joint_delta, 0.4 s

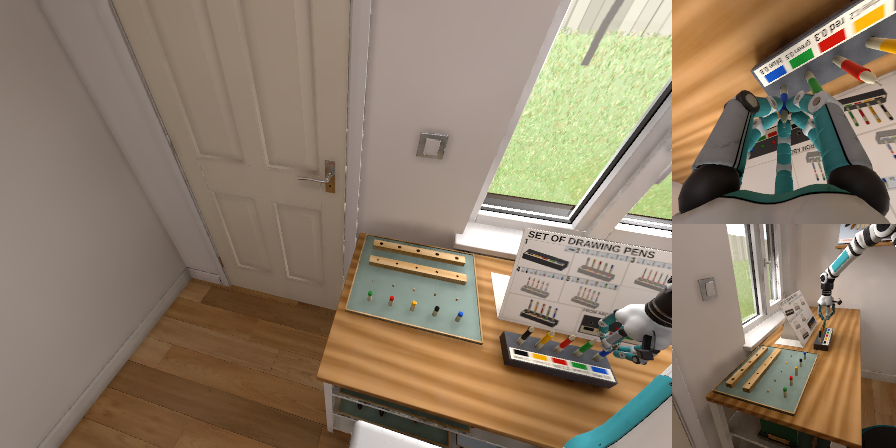R joints 39 41 87 0 51 -48, 530 -379 124, 0 0 -100, 99 15 0, 18, tips 0 -17 146, 16 -5 146, 11 13 147, -10 14 147, -16 -5 147. Torso joints 693. Base. Camera 22 208 845, 70 21 -68, 28 -96 0

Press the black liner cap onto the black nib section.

R460431553500516540511t500495500i506498501m502505500r497504500l494499500 B500500500
